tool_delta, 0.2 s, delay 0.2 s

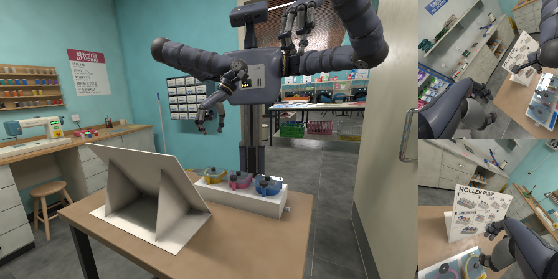R 1 133 660, 0 100 -1, -98 -1 -20, 38, tips 15 21 125, 24 73 126, 6 73 125, -10 40 66, -21 39 59. L 228 -86 533, 0 100 0, 87 0 50, 25, tips 15 -27 124, 24 -67 125, 6 -66 125, -10 -40 66, -21 -39 59. Base. Camera 415, -2 25 97, 100 7 0

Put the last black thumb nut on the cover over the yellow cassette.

R447575535501499469501t500500500i500500500m500500500r500500500l501499500 L500499500t500500500i500500500m500500500r500500499l500500500 B500500500
